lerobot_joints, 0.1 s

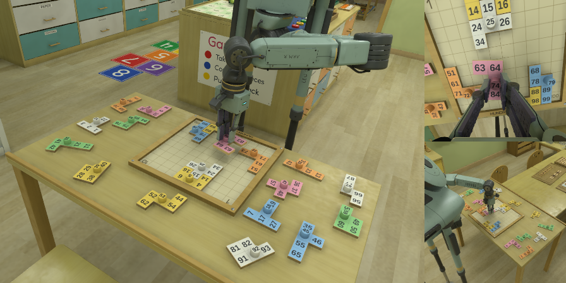R joints -63 103 84 130 77 86 -46, 586 -21 71, 0 0 -100, -36 -93 0, 19. Torso joints 551. Base. Camera 1390 178 603, -79 -24 -56, -34 94 8
{"j1.pos": -63.3, "j2.pos": 102.8, "j3.pos": 84.1, "j4.pos": 130.3, "j5.pos": 76.6, "j6.pos": 86.1, "j7.pos": -46.0, "grip.pos": 16, "t1.pos": 551.0, "forward.pos": 0.0, "left.pos": 0.0, "turn_left.pos": 0.0}

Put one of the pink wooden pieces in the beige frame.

{"j1.pos": -69.0, "j2.pos": 103.2, "j3.pos": 83.7, "j4.pos": 135.0, "j5.pos": 76.4, "j6.pos": 85.0, "j7.pos": -53.5, "grip.pos": 9, "t1.pos": 550.9, "forward.pos": 0.0, "left.pos": 0.1, "turn_left.pos": 0.0}
